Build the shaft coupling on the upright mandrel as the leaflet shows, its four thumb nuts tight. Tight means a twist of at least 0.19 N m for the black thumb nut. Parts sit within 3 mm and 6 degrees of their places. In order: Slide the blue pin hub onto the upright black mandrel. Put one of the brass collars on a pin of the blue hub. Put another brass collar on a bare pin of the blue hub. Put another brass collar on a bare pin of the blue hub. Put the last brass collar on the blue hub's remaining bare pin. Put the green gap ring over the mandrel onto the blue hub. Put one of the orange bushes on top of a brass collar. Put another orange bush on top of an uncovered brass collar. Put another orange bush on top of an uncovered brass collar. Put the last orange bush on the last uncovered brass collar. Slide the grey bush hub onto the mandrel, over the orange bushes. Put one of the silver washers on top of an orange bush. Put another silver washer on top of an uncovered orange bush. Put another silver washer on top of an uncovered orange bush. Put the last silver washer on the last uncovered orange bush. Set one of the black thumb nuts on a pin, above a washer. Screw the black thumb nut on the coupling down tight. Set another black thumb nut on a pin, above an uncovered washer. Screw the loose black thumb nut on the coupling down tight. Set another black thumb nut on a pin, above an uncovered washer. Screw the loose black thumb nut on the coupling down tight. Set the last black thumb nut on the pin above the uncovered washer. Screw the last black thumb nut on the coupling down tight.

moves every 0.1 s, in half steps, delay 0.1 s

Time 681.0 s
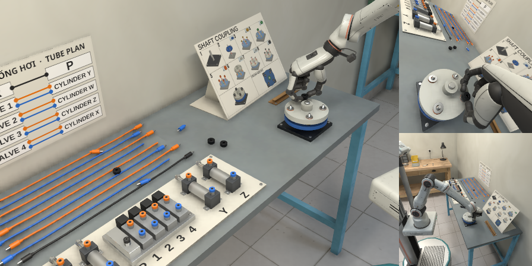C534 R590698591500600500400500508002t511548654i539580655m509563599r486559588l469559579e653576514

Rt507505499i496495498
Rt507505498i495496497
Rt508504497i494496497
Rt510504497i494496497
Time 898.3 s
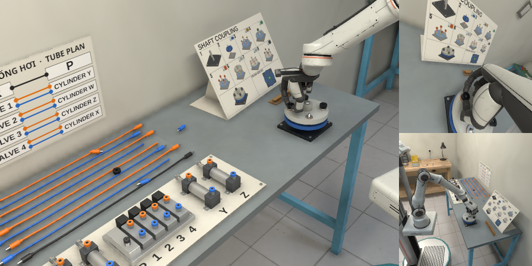C534 R576699578501600500490500600008t519545655i529585656m509564598r486559588l469558579e646570494

Rt504500500i497501500
Rt502497500i498503500
Rt502495500i499505500
Rt499496499i502503499
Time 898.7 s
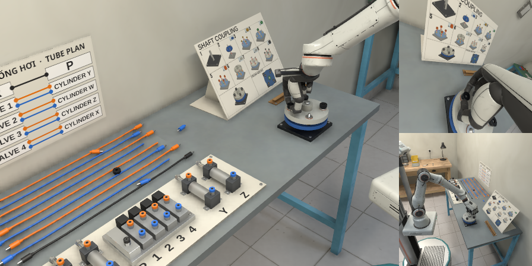C534 R576699578501600500490500600012t524542655i525587656m509564598r486559588l469558579e646570494

Rt493499499i508501499
Rt487503500i512497500
Rt486506500i513495500
Rt491506500i508494500
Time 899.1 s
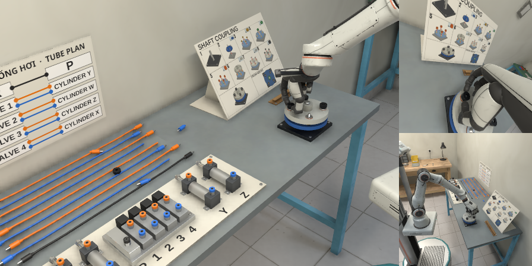C534 R576699578501600500490500600014t517541655i533589656m509564598r486559588l469558579e646570494

Rt498507500i501493499
Rt505509499i496491498
Rt506510498i494491497
Rt507506499i496494498
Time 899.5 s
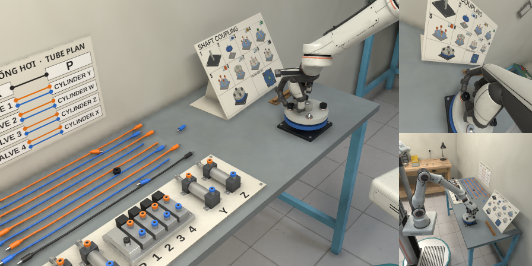C534 R576699578501600500490500600002t510549655i539581655m509564598r486559588l469558579e646570494

Rt507505498i496495497
Rt507504498i495495497
Rt509504498i494496497
Rt510504498i494496497
